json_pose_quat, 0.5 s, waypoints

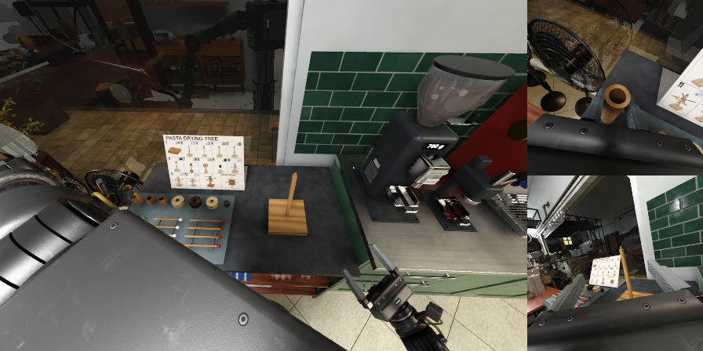R 373 -129 1092, 48 84 24, 87 -50 0, 110. L 265 861 914, 60 55 -57, 68 -74 0, 34. Base. Camera 119 38 1610, 58 31 -75, 47 -88 0
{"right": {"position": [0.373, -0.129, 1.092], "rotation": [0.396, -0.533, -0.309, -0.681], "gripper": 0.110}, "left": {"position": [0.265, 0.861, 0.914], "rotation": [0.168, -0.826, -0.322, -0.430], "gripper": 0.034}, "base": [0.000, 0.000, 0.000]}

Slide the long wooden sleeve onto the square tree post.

{"right": {"position": [0.373, -0.130, 1.092]}, "left": {"position": [0.290, 0.817, 0.976], "rotation": [0.146, -0.845, -0.269, -0.438], "gripper": 0.000}}
